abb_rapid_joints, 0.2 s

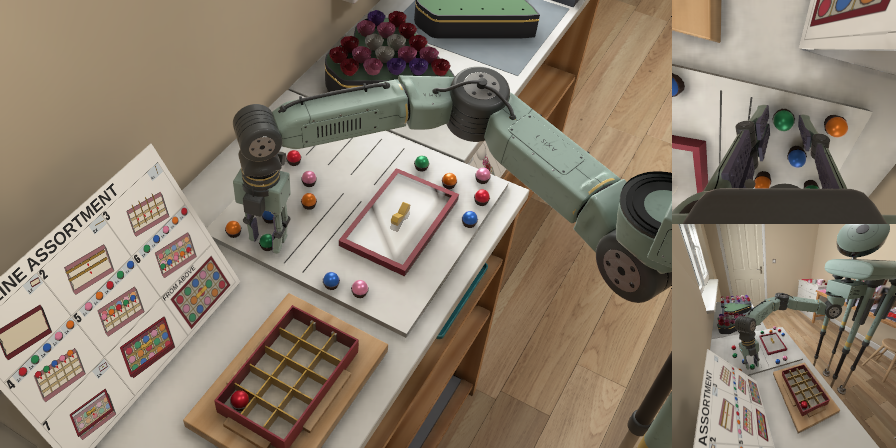R joints 26 98 -93 73 99 -89 -55, 833 116 45, 0 0 -100, 98 20 0, 38. Torso joints 606. Base. Camera 221 900 1183, 34 -57 -75, -86 -51 0
MoveAbsJ [26.0,98.0,-93.5,73.5,98.8,-88.8,-54.7], vmax, fine, tool0;
g_MoveTo 37.9;
Set_torso [605.8];
Set_base [0.0,0.0,0.0];

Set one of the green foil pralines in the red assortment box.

MoveAbsJ [26.3,97.9,-93.4,73.6,98.7,-88.8,-54.8], vmax, fine, tool0;
Set_base [-0.1,-0.1,0.0];
